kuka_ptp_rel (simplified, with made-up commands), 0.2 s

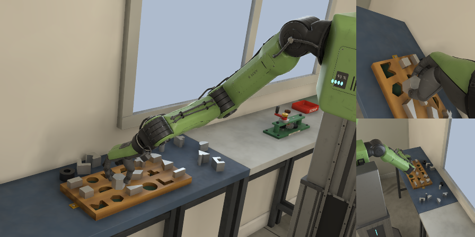R joints -5 40 94 -81 68, 389 -507 94, -14 -11 -98, 43 -90 4, 30, tips 14 25 124, 24 70 126, 6 70 125, -10 43 56. Torso joints 888. Camera 1217 374 786, -72 -59 -37, -66 74 12

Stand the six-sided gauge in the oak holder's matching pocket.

PTP_REL {A1 0.22, A2 -0.79, A3 -1.23, A4 1.88, A5 -0.21}
GRIP(15.5)
